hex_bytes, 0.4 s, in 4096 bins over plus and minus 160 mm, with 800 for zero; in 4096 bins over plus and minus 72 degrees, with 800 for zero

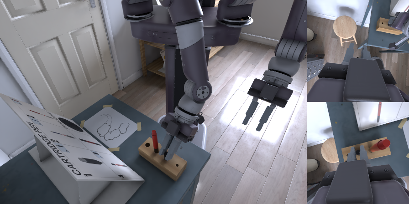R 14 515 321, -43 79 -44, -71 0 70, 16. L 266 422 353, -41 78 -48, -76 -1 64, 26. Base. Camera 584, -4 67 74, 100 5 0

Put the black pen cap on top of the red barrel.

A187FA557800800800E78800800800800800800B7D800800800
